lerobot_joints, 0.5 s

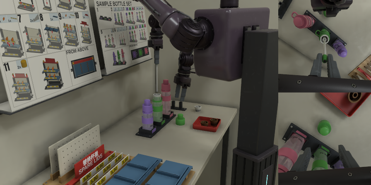R joints 88 37 -107 117 -65 -12 -80, 391 -78 156, 7 16 -99, -92 40 0, 62. L joints 130 11 -118 97 -66 36 52, 465 20 357, -1 1 -100, -84 54 1, 11. Torso joints 880. Base. Camera -659 1030 632, 75 -59 -28, -63 -78 -3
{"right_j1.pos": 87.5, "right_j2.pos": 37.3, "right_j3.pos": -106.6, "right_j4.pos": 116.9, "right_j5.pos": -64.8, "right_j6.pos": -12.1, "right_j7.pos": -79.7, "right_grip.pos": 56, "left_j1.pos": 129.6, "left_j2.pos": 11.0, "left_j3.pos": -118.4, "left_j4.pos": 97.4, "left_j5.pos": -66.1, "left_j6.pos": 36.0, "left_j7.pos": 51.5, "left_grip.pos": 10, "t1.pos": 880.2, "forward.pos": 0.0, "left.pos": 0.0, "turn_left.pos": 0.0}

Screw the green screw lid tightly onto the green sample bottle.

{"right_j1.pos": 84.8, "right_j2.pos": 30.0, "right_j3.pos": -112.4, "right_j4.pos": 108.3, "right_j5.pos": -63.8, "right_j6.pos": -11.8, "right_j7.pos": -99.5, "right_grip.pos": 56, "left_j1.pos": 129.6, "left_j2.pos": 11.5, "left_j3.pos": -118.2, "left_j4.pos": 98.0, "left_j5.pos": -65.8, "left_j6.pos": 35.3, "left_j7.pos": 51.8, "left_grip.pos": 8, "t1.pos": 880.3, "forward.pos": -0.1, "left.pos": 0.0, "turn_left.pos": 0.0}
